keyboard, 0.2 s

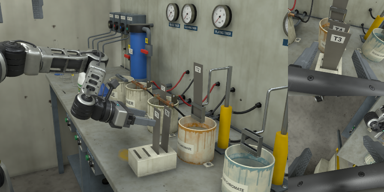R -262 34 638, 0 100 0, 34 0 94, 110. L 7 365 869, 88 32 36, 38 0 -93, 72. Camera 547, 0 32 95, 100 0 0

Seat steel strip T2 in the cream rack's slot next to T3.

L> a1 r1 s1 k1 j3
